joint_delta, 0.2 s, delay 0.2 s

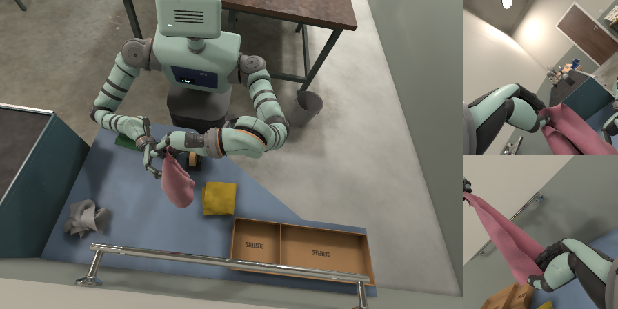R joints 53 40 -30 125 28 -50 141, 567 -7 207, 24 97 -5, 97 -24 0, 22, tips 13 22 104, 18 57 106, 3 57 105. L joints 104 43 -24 69 135 -90 0, 604 32 417, 9 -54 -84, -14 83 -54, 0, tips 13 -34 103, 17 -47 104, 4 -48 104. Torso joints 119. Base. Camera 809 156 875, -44 5 -90, -12 99 11

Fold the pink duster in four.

R508480493489492491499501t500500500i500500500m500500500 L500500500500500500500501t501492497i500505498m500502499 B500500500
